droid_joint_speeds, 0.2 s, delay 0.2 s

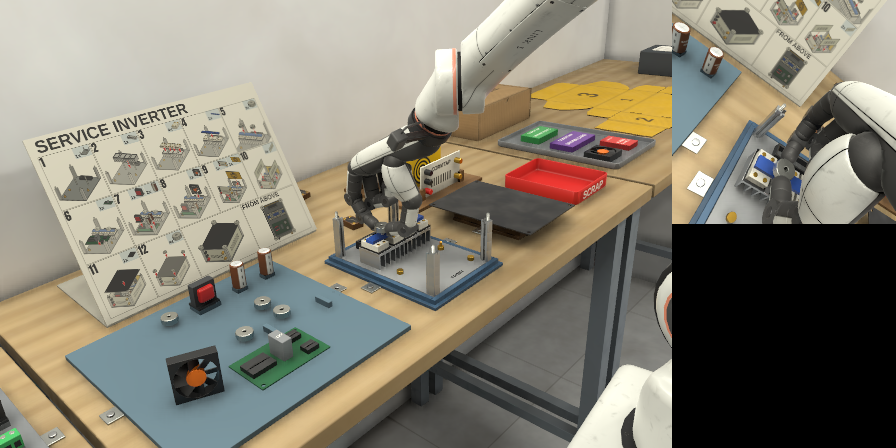R joints 22 4 123 23 22 -46, 579 -152 52, 0 0 -100, 99 -12 0, 7, tips 24 46 154, 25 85 156, 9 64 89, -15 61 79, -31 60 72. Torso joints 445. Base. Camera 9 607 512, 60 -68 -42, -77 -63 -7

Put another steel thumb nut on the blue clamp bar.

[-0.07, -0.10, -0.02, -0.65, 0.05, 0.87, 0.92, 0.003, -0.010, 0.001, -0.001, 0.014, 0.002, 0.000, 0.000, 0.000, 0.000, 0.000, 0.000, 0.000, 0.000, 0.000, 0.000, 0.000, 0.000, 0.00]
